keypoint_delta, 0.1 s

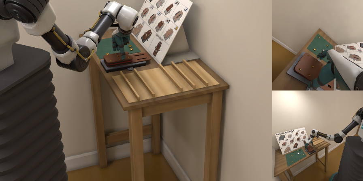R -102 796 1729, 1 100 0, -32 0 95, 89, tips 15 -5 124, 24 99 125, 6 99 125, -10 41 63, -21 40 56. Base. Camera 851, -2 50 87, 100 4 0

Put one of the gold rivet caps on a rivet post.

R499480501502499495499499504t500499500i500500500m500501500r500500502l500500502
